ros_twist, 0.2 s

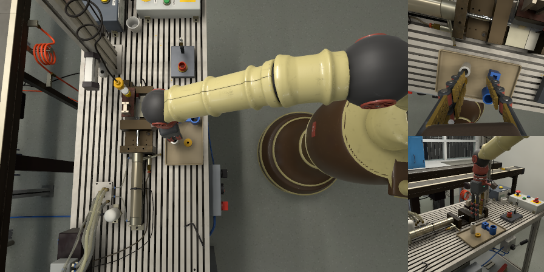R 733 107 117, 0 -1 -100, 38 -92 1, 43. Camera 610 251 985, 2 -15 -99, -99 -14 0

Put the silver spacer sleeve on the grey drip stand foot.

twist: {linear: {x: -0.003, y: 0.092, z: -0.036}, angular: {x: 0.00, y: -0.01, z: -0.04}}
gripper: {position: 0.043}
